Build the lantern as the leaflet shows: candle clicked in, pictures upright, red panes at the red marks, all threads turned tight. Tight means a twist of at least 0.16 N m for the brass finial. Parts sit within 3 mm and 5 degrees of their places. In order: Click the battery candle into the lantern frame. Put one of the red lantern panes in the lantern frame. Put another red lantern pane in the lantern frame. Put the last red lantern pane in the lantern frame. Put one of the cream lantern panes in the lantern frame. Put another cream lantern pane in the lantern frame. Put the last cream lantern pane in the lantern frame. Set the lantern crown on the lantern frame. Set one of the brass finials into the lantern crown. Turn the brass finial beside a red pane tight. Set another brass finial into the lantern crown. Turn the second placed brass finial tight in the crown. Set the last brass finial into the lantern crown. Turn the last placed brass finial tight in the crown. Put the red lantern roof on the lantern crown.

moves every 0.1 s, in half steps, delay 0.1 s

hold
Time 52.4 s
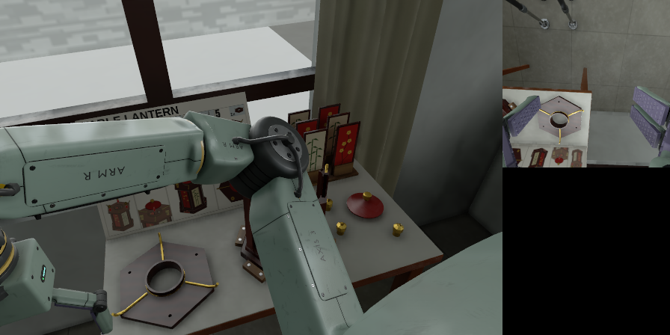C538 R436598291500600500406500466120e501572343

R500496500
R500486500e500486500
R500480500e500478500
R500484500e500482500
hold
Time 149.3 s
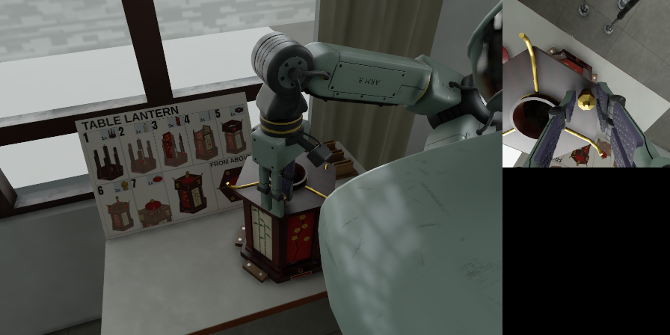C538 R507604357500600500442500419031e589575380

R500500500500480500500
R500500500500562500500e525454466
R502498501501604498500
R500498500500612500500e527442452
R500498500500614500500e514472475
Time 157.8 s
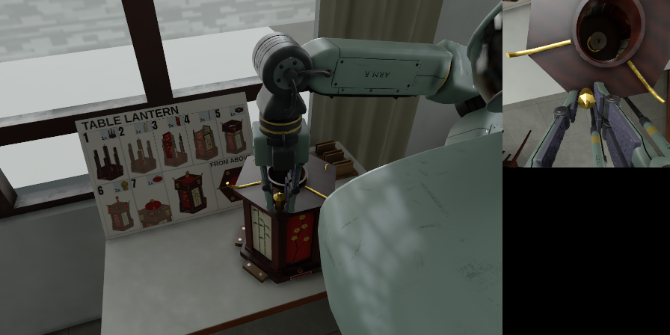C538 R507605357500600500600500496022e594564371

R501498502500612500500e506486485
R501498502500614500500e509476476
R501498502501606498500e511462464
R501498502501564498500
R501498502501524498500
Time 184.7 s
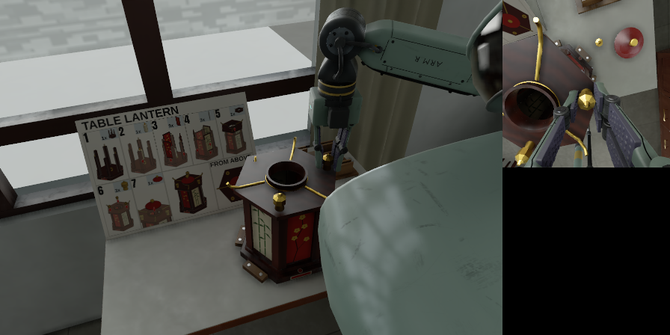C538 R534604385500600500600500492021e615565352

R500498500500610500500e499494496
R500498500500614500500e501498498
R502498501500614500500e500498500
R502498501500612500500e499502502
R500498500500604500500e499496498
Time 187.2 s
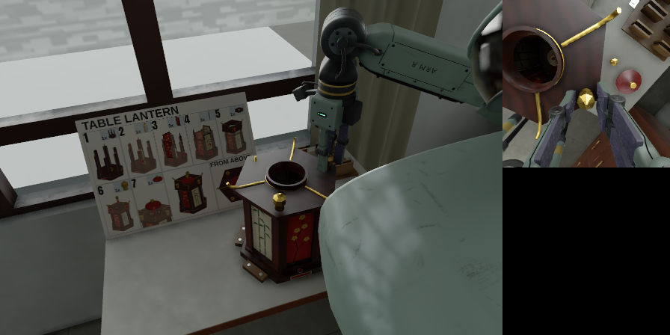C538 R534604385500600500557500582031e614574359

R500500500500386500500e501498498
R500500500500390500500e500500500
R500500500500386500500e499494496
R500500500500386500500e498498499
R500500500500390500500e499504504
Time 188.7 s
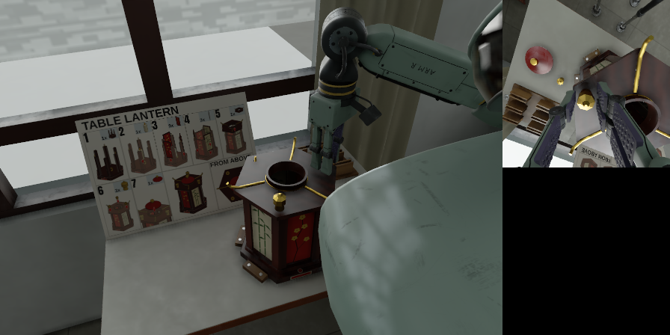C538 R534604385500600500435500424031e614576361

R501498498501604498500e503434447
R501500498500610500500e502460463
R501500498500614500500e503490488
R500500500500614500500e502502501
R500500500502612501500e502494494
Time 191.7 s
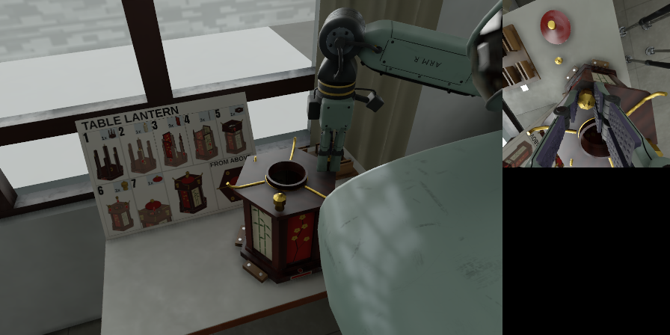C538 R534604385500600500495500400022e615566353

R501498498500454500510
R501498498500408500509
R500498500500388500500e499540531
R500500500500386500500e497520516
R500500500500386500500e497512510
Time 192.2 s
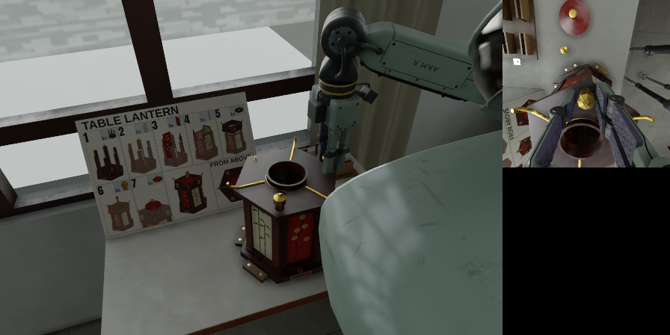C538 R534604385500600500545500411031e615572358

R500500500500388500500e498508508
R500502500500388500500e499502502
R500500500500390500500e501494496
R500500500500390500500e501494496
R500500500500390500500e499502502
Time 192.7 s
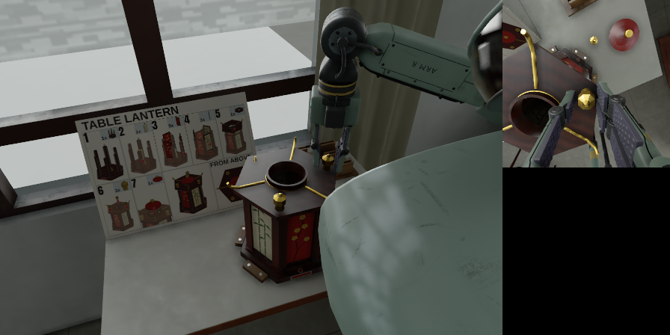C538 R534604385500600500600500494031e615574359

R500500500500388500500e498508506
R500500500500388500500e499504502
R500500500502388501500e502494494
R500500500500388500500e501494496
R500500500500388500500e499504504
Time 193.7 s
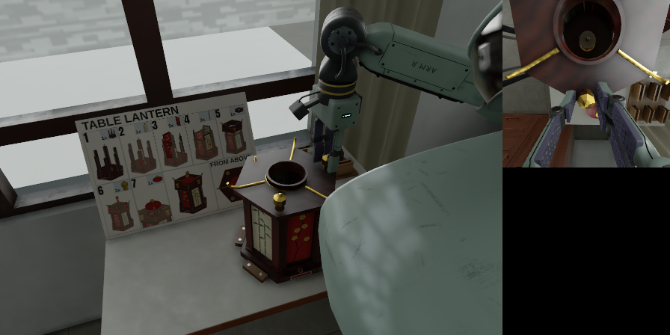C538 R534604385500600500460500592031e615574359

R500500500500388500500e500500500
R500500500500388500500e501498498
R500500500500388500500e501496498
R500500500500390500500e500500500
R500500500500390500500e501494496
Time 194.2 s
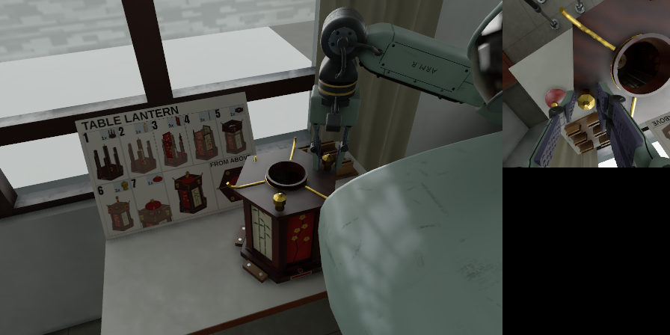C538 R534604385500600500401500512031e615574359

R500500500500390500500e498506506
R500500500500388500500e498508508
R500500500500402500469e496518513
R500500500500478500500
R500500500500562500500e506458466
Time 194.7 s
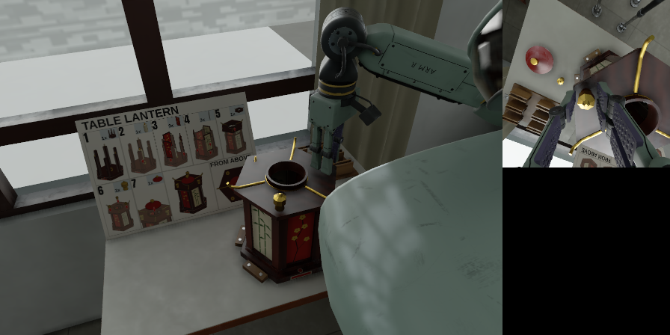C538 R534604385500600500435500424029e614576361

R501500498500604500500
R501498498500612500500e501450461
R501498498500610500500e499472477
R501498498500612500500e498492493
R498498499500612500500e498498499
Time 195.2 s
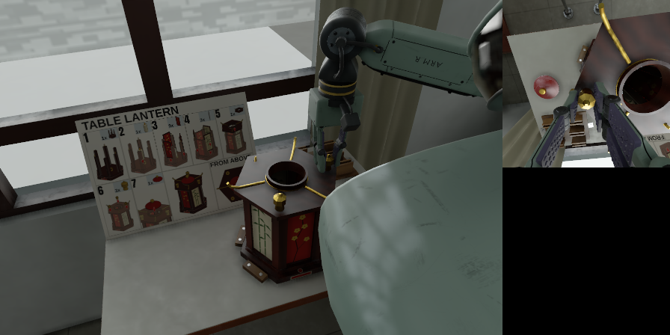C538 R534604385500600500400500494022e615566352

R498498499500610500500e499498502
R498498499500614500500e498496499
R498498499500612500500e499502504
R498498499500612500500e498498499
R498498499500610500500e499500502
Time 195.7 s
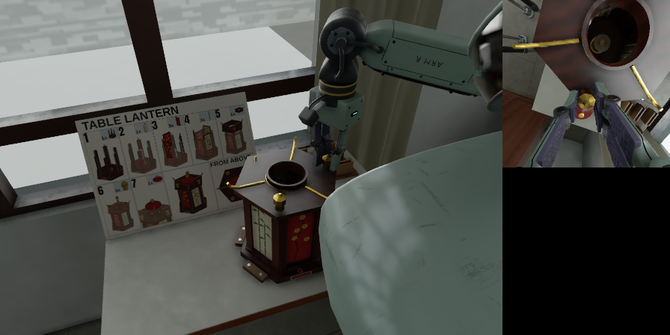C538 R534604385500600500444500583022e615566352

R498498499500610500500e499500502
R498498501500612500500e501502502
R498498501500610500500e498498499
R498498501500612500500e499502504
R498498501500610500500e502500501
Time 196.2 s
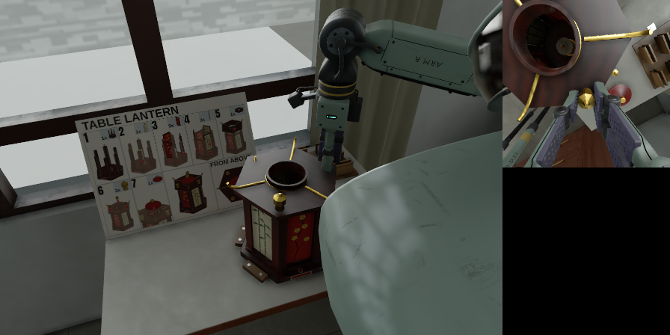C538 R534604385501600500541500591022e615565352

R499498502502612501500e502502501
R499498502502610501500e500500500
R499498502500610500500e500500500
R499498502500614500500e501498498
R499498502502614501500e501504502
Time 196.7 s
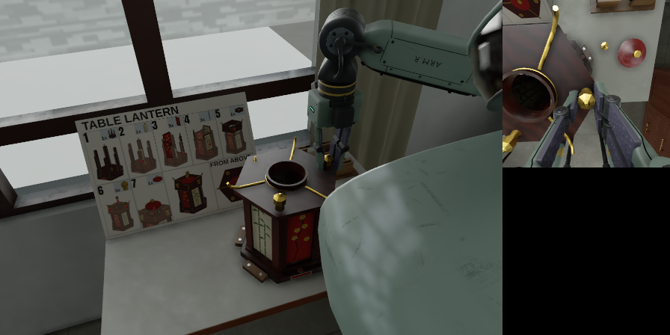C538 R534604385500600500599500513022e615565352

R499498502502610501500e501498498
R500498500500610500500e500500500
R502498501500614500500e501500498
R502498501500610500500e500500500
R502498501500612500500e501498498
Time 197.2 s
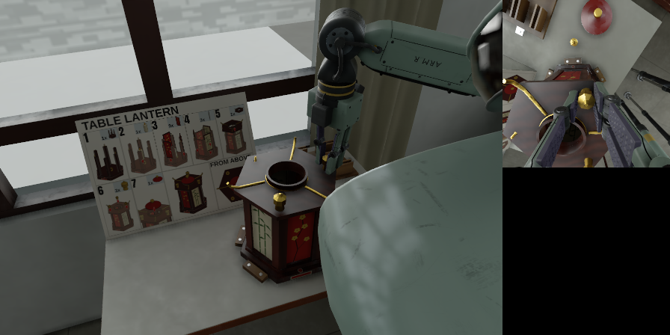C538 R533604385500600500562500422022e615565352

R502498501500604500500e500500500
R502498501500564500500e499502502
R502498499500524500500
hold
hold
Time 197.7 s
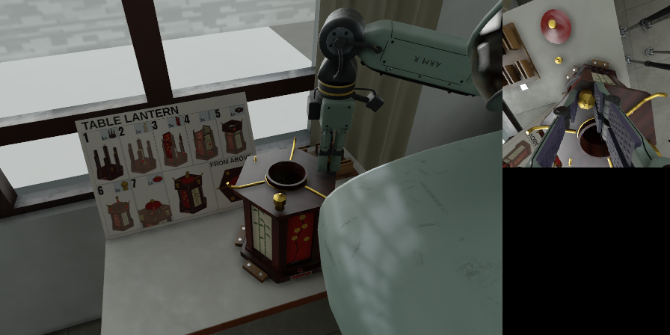C538 R533604385500600500497500400022e615566353

R501498498500454500510
R501498498500410500509
R500498500500390500500e498542535
R500498500500390500500e497530524
R500498500500390500500e498516514
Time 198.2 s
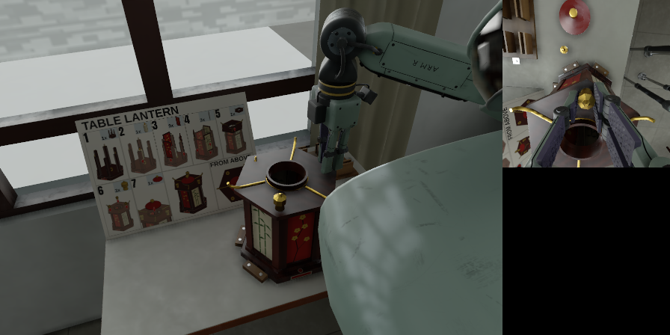C538 R534604385500600500546500411022e615572358

R500500500500390500500e499504502
R500500500500392500500e500492494
R500500500500392500500e502494494
R500500500500390500500e499502502
R500500500500390500500e501506504
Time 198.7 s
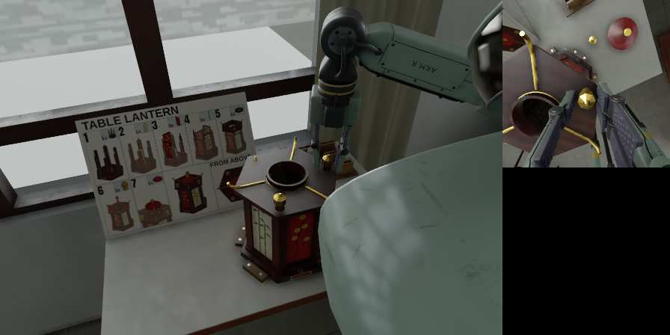C538 R534604385500600500600500491031e614573359

R500500500500390500500e502502501
R500500500500392500500e501498498
R500500500500392500500e502494494
R500500500500390500500e501498498
R500500500500392500500e501504502
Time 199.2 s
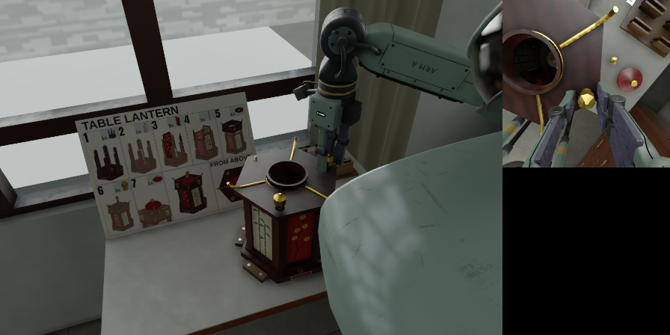C538 R534604385500600500561500580031e614574359

R500500500500392500500e499502502
R500500500500390500500e501498498
R500500500500390500500e499504502
R500500500500392500500e499506504
R500500500500392500500e500500500
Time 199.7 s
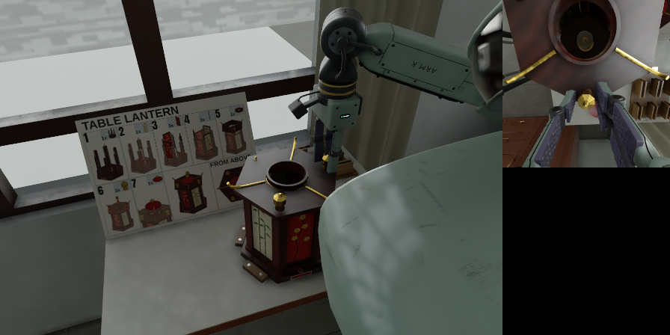C538 R534604385500600500466500594031e614574359

R500500500500392500500e502492494
R500500500500390500500e502492494
R500500500500390500500e499502502
R500500500500390500500e498506506
R500500500500390500500e499502502
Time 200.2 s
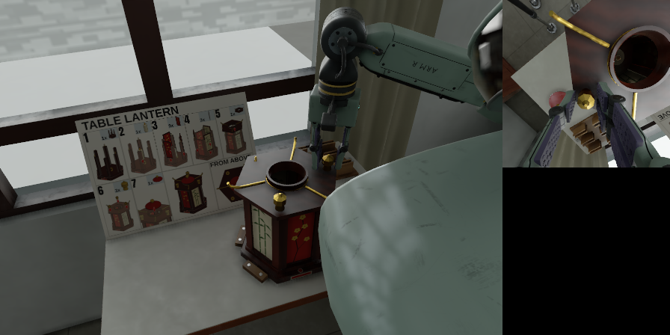C538 R534604385500600500403500522031e615574359

R500500500500392500500e501498498
R500500500500390500500e497512510
R500500500500406500469e497502503
R500500500500484500500e503468476
R500500500501564498500
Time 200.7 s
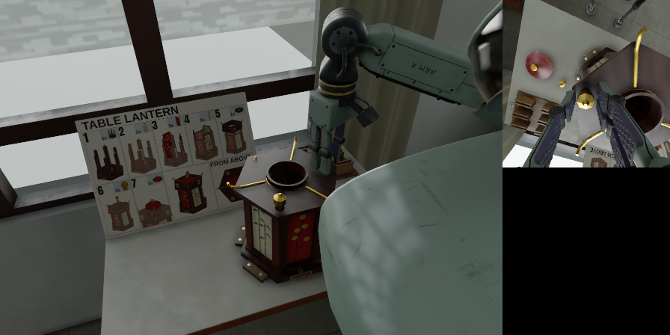C538 R534604385500600500426500432030e614575360

R500500500500604500500
R500500500500614500500e502468471
R501498498500616500500e501490490
R498498499500614500500e500500500
R498498499500616500500e499502504
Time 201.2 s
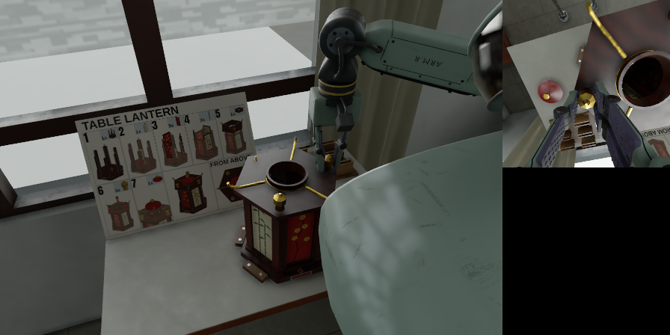C538 R534604385500600500400500507022e615565352

R498498499500616500500e499502502
R498498499500614500500e501504504
R498498499500614500500e500498500
R498498499500612500500e499492496
R496498499502612501500e499494496
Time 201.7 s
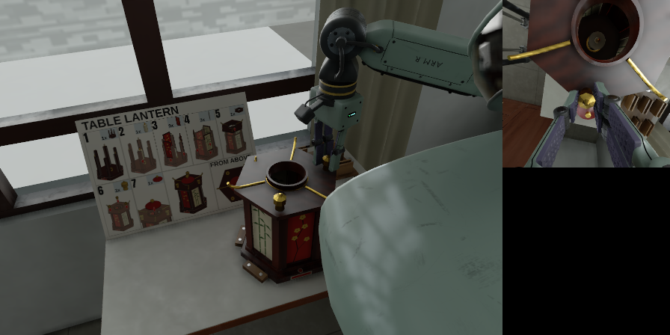C538 R534604385500600500457500590022e615566352

R496498501502614501500e499502504
R498498501500614500500e499502502
R498498501500614500500e499504504
R498498499502612501500e501498498
R498498499502612501500e500500500
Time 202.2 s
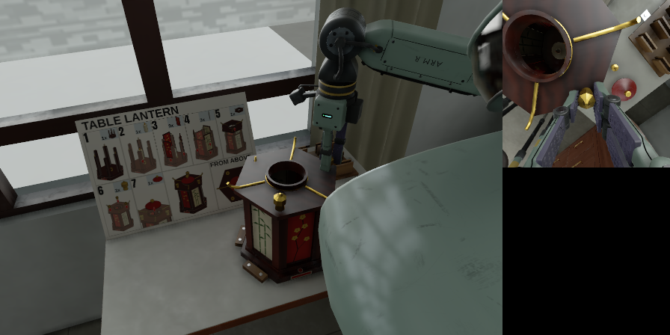C538 R534604385501600500556500583022e615565352

R498498501502616501500e500498500
R499498502500614500500e500500500
R500498500500614500500e499502502
R500498500500614500500e499502502
R500498500500612500500e501504504
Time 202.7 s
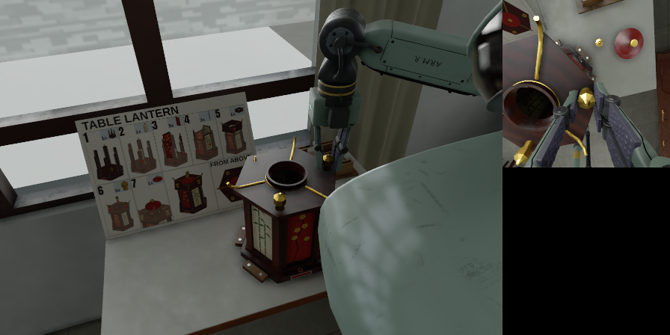C538 R534604385500600500600500492022e615565352

R500498500500614500500e501498498
R500498500500612500500e501500498
R501498498500616500500e501498498
R501498498500608500500e502502501
R501498498500584500500e501498498
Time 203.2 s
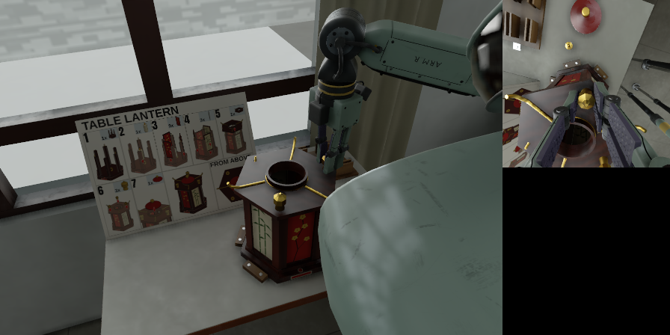C538 R534604385500600500545500411022e615566353

R500498500500556500500e500500500
R500498500500532500500
R500498500500522500500
hold
hold
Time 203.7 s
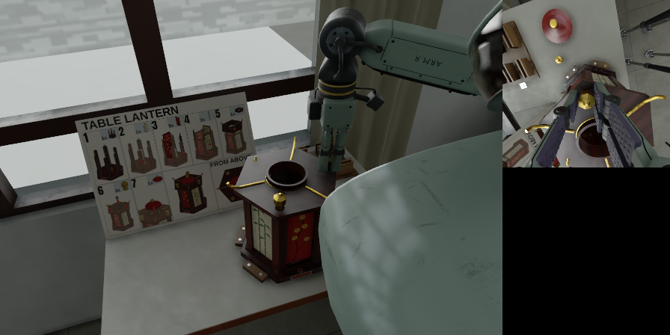C538 R534604385500600500499500400022e615565352

R500498500500502500500
hold
R498498499500502500510
hold
R500500500
hold
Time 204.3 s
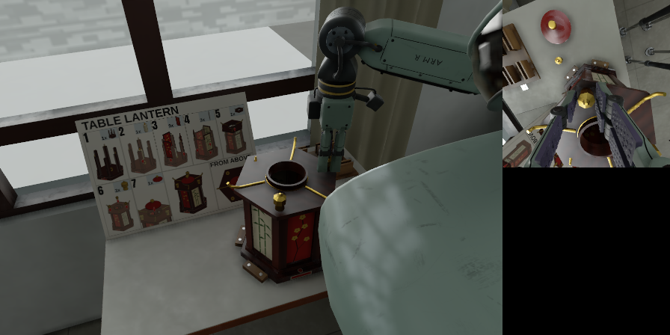C538 R533604385500600500497500400031e615564352

hold
hold
R500466500e495504511
R500434500500496500500e487498515
R500420500500480500500e481490515
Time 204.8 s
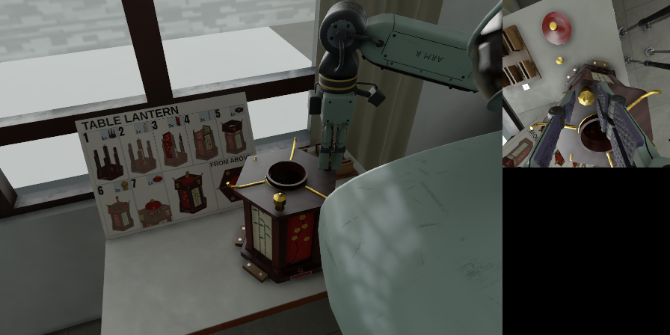C538 R534599385500600500497500400032e614565352

R501428502500464500503e480492519
R503448511500448500500e481510530
R507474519500438500500e488516528
R510498528501432498500e493522525
R511518533501434498500e500518513
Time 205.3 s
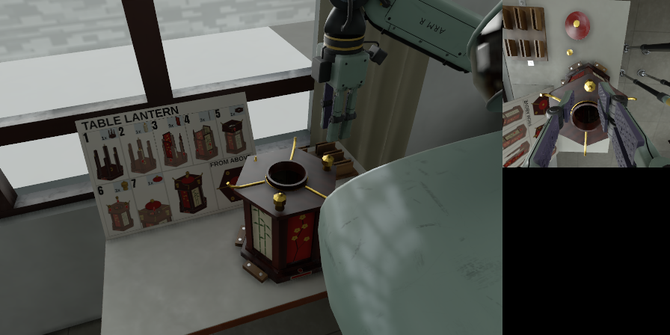C538 R535586388500600500538500408035e610565358

R512536537500434500500e508516502
R516546536500434500500e513518500
R517550534500436500503e516518496
R515552534502434501500e514526502
R514552529502434501500e513522500
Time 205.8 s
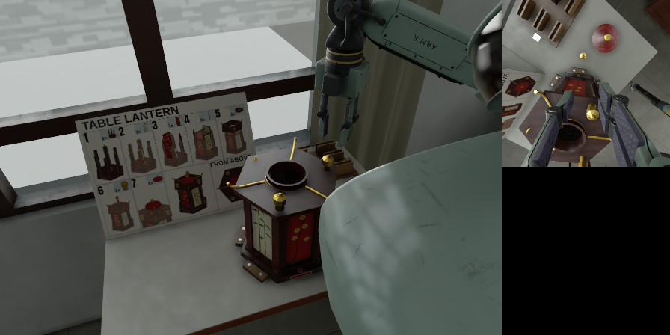C538 R539597397500600499584500446038e612570360

R513556527500434500500e513520498
R512558522500434500500e512514493
R509558519502434501500e514518496
R508560517502434501500e512530503
R506562514502434501503e511522499
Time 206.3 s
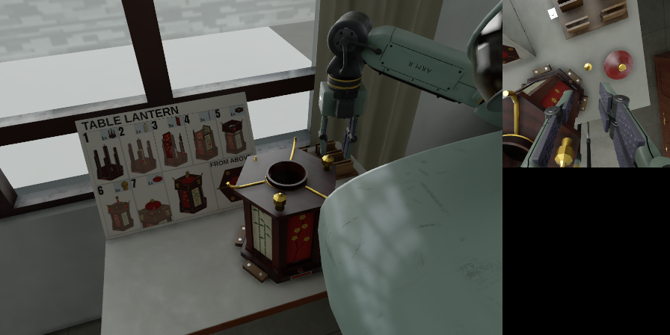C538 R542612404500600500600500504038e616576359

R505562510500434500500e510528501
R504560507500434500504e510528503
R502564507500434500500e511538505
R503562505502434501500e509538505
R501564502502432501500e509524498
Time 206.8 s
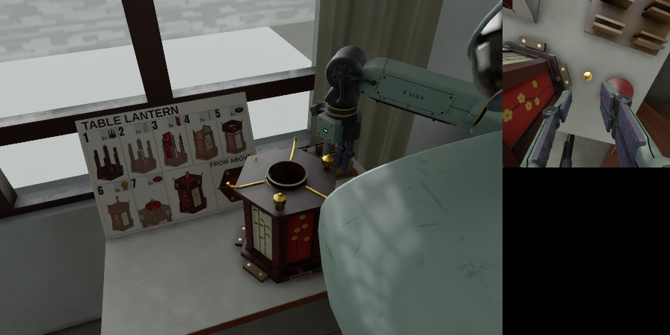C538 R543629406500600500579500561042e618584360

R503564503500434500500e507518498
R501564502500436500500
R501562502500440500503
R500540500500460500500
hold
